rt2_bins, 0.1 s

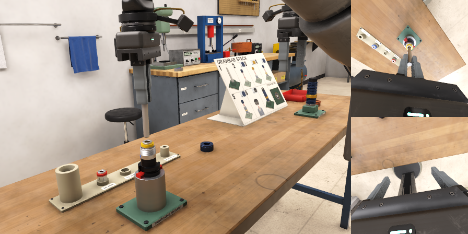R 330 -121 1072, 0 0 -100, 0 -100 0, 110. L 453 306 1048, 0 0 -100, -49 87 0, 11. Base. Camera 46 660 1154, 65 -71 -27, -74 -67 -4

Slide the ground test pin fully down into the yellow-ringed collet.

0 128 128 128 128 128 128 0 128 128 124 128 128 128 255 128 128 128
